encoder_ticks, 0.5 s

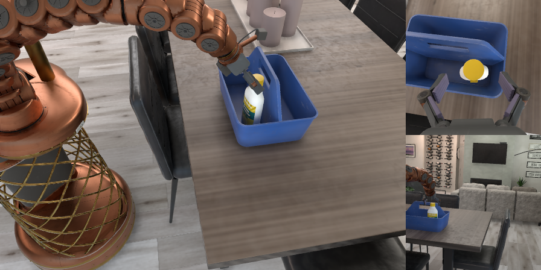R joints 14 13 -29 9 -122 -18 -30, 658 440 211, 34 48 -81, 82 -58 0, 96. Torso joints 504. Camera 954 -223 753, -39 55 -74, 81 58 0
2202,2200,1718,2149,659,1839,1702,96,504

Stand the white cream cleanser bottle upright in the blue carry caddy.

2219,2162,1729,2164,752,1813,1645,96,504
